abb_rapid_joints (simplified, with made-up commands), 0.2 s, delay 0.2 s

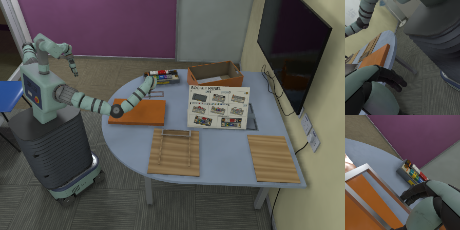R joints 50 63 0 71 119 -108 -10, 581 -440 168, 1 1 -100, 69 73 1, 52, tips 12 7 104, 20 71 105, 5 71 105. L joints 47 86 -33 126 139 -78 -33, 373 220 132, 1 0 -100, 17 99 0, 54, tips 13 -6 104, 20 -72 106, 5 -73 105. Torso joints 162. Base. Camera -465 -1603 1419, 54 49 -68, 68 -73 2
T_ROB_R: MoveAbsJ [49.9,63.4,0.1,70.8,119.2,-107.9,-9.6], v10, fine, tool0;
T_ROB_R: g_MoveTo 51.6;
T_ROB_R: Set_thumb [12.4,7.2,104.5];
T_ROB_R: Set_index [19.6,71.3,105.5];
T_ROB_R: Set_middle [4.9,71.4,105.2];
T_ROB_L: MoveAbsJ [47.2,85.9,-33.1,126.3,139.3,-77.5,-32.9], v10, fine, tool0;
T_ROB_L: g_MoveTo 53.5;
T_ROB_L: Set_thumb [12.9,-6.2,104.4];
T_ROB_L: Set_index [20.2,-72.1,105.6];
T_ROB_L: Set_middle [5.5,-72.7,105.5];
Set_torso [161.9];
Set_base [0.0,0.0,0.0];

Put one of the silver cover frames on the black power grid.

T_ROB_R: MoveAbsJ [50.5,63.1,-0.4,70.4,118.9,-108.0,-9.4], v400, fine, tool0;
T_ROB_R: g_MoveTo 36.7;
T_ROB_R: Set_thumb [14.9,45.3,93.6];
T_ROB_R: Set_index [18.1,50.5,102.5];
T_ROB_R: Set_middle [4.3,51.6,100.2];
T_ROB_L: MoveAbsJ [47.2,85.7,-33.3,125.6,139.5,-77.8,-33.3], v300, fine, tool0;
T_ROB_L: g_MoveTo 53.4;
T_ROB_L: Set_thumb [13.0,-5.7,104.3];
T_ROB_L: Set_index [20.1,-71.9,105.6];
T_ROB_L: Set_middle [5.7,-72.9,105.4];
Set_base [66.4,20.4,2.0];
